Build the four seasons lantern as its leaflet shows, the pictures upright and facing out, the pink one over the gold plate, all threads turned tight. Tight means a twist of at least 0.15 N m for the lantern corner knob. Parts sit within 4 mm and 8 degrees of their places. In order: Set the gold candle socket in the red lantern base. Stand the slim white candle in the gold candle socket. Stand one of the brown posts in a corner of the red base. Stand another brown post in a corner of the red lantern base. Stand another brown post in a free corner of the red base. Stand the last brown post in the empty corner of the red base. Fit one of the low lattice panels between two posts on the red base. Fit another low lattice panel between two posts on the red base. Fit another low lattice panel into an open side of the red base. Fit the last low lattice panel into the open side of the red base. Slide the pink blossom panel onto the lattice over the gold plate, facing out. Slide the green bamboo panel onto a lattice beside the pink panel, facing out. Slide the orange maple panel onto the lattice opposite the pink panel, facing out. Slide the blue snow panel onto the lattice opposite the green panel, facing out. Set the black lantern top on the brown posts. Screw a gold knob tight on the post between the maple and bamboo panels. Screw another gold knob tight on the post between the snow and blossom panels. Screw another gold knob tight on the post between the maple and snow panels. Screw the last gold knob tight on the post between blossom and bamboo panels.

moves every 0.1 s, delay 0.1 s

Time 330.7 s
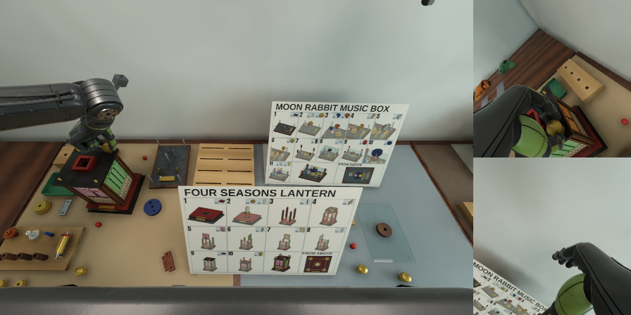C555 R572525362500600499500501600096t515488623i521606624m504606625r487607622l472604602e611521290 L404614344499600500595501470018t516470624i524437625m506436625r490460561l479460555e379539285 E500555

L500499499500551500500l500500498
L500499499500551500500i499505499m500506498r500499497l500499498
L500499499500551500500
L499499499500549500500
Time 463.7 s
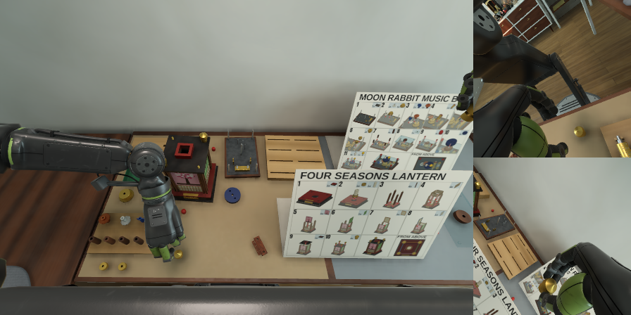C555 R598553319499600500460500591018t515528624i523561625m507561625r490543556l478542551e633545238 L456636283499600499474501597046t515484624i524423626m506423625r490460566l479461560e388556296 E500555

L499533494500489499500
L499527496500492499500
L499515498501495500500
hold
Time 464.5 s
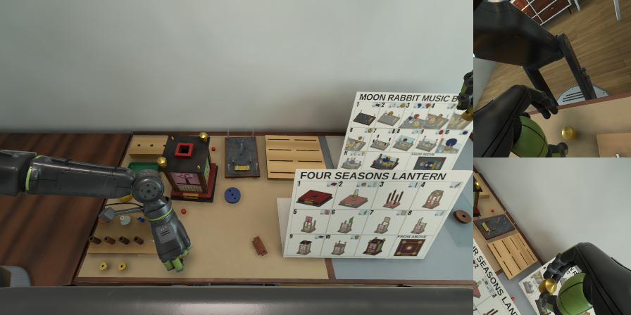C555 R598553319499600500460500591018t515528624i524561625m506561626r490543556l478542551e633545238 L456649281500600499460501591046t515484624i524423626m506423625r490460566l479461560e387563294 E500555

L500499500e502497503
hold
hold
hold
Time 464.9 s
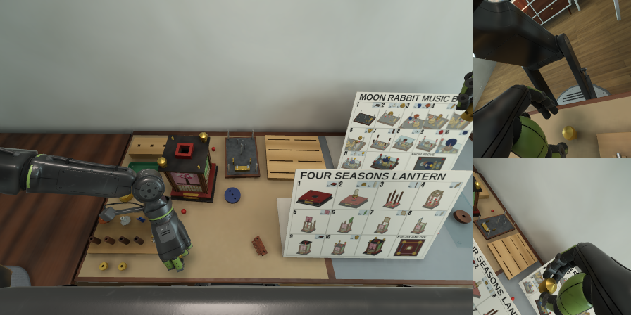C555 R598553319499600500460500591018t515529624i524561626m506562626r490543556l478542551e633545238 L456649281500600499460501591046t515484624i524423626m506423625r490460566l479461560e388562294 E500555

L498511499
L498523499
L498527498
L499524498
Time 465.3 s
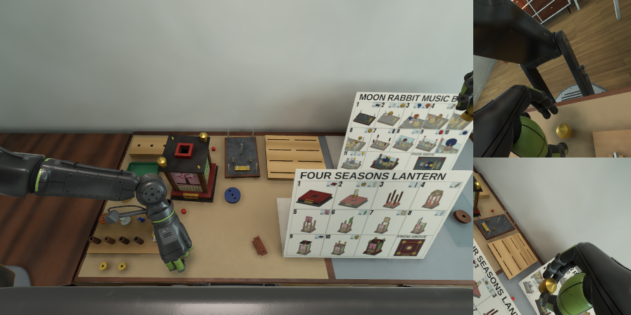C555 R598553319499600500460500591018t515529624i524561626m506562626r490543556l478542551e633545238 L456657281500600499460501591046t515484624i524423626m506423625r490460566l479461560e390567295 E500555

L499515499500500500500
hold
hold
Lt500494500i500506500m500505500
hold
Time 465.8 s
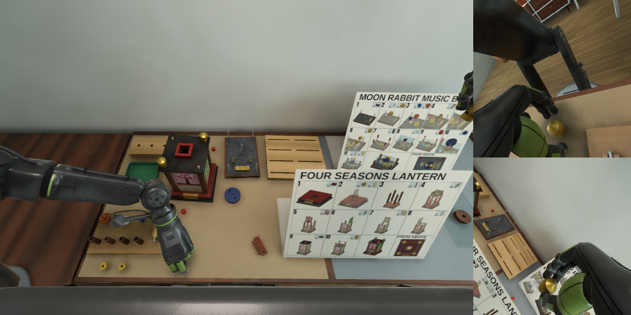C555 R598553318499600500460500591018t515529624i524561626m506562626r490543556l478542551e633545238 L456661281499600499460501591045t515484624i524423626m506423625r490460566l479461560e391569295 E500555

Li500506500m500505500
Lt500495500i500506500m500504500
Lt500496500i500506500m500504500
Rt501511497i498494498m500494497 Lt500496500i500507500m500504500
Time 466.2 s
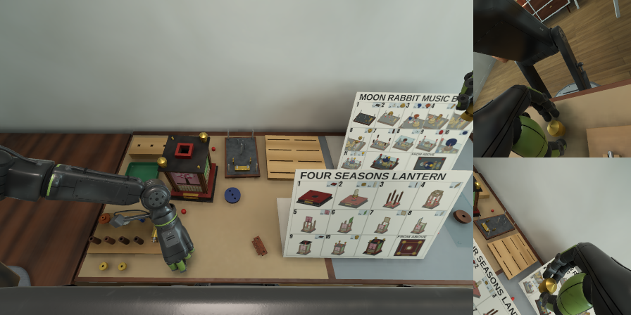C555 R598553319499600500460500591018t515529624i524561626m506562626r490543556l478542551e633545238 L456661281499600499460501591033t515477625i524431626m506429625r490460566l479461560e391569295 E500555

Lt500495500i500507500m500504501
Lt500495500i500507500m500504501
Lt500498500m500505500
Lt500500499i500501499m500506499
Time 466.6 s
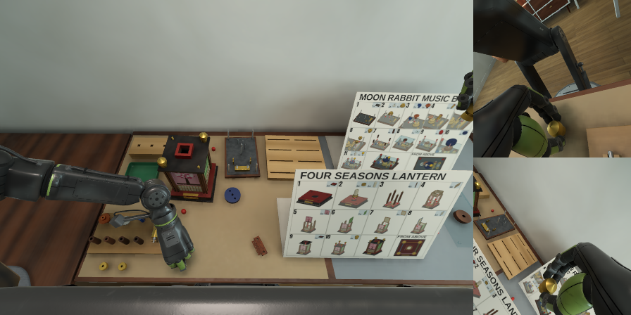C555 R598553319499600500460500591018t515528624i524561626m506561626r490543556l478542551e633545238 L456661281499600499460501591021t515473625i524439626m506435626r490460566l479461560e391569295 E500555

L499500499m500506500
Lm500505500
Lt501493499i499505499m500500499r500500499
Lt501488498i499507499m500501498r500500497l501499498
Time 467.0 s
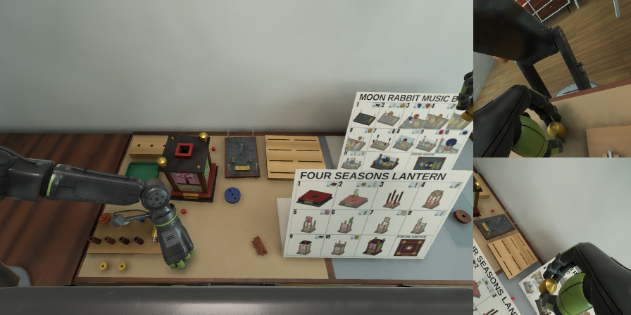C555 R598553319499600500460500591018t515528624i524561626m506561626r490543556l478542551e633545238 L455661281499600499460501591020t515475624i524439625m506440626r490460566l479461560e391569295 E500555

L499498499t500490498i499505499l501500497
L499493499t501491498i499506498m500504498r500500497l501500497
L499489499r500500497l500500497
L499492499r500500497
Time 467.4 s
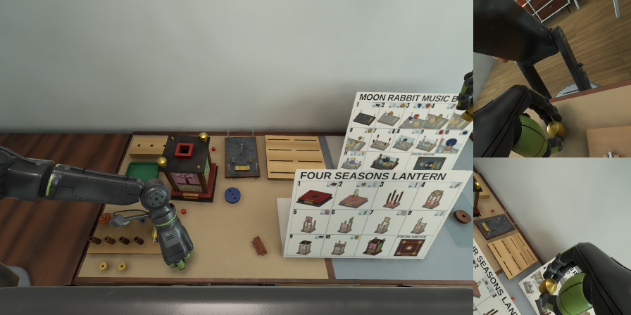C555 R598553319499600500460500591018t515528624i524561626m506561626r490543556l478542551e633545238 L455659281499600499460501591018t514473624i524440626m506438625r490460563l479461557e390568295 E500555

Lt502491498r500500497l500500498
Lt502490498r500500497l501499498
Li499506498l501499498
L500497499r500499498l500499498
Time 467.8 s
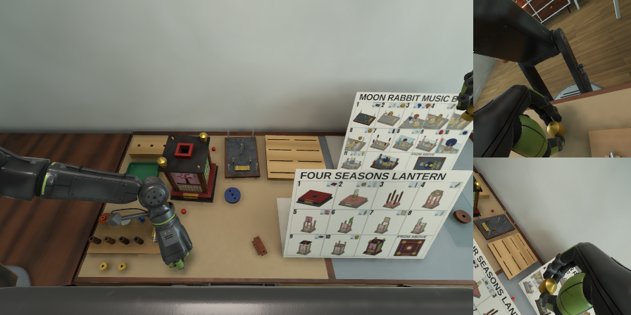C555 R598553319499600500460500591018t515528624i524561626m506561626r490543556l478542551e633545238 L455658281499600499460501591018t515473624i524440626m506439625r491460559l479460554e390568295 E500555

L500485499i498507498e498489502
L499472499t501489498r499499499l500499499
L499462499r499499499l500499499
L499457499
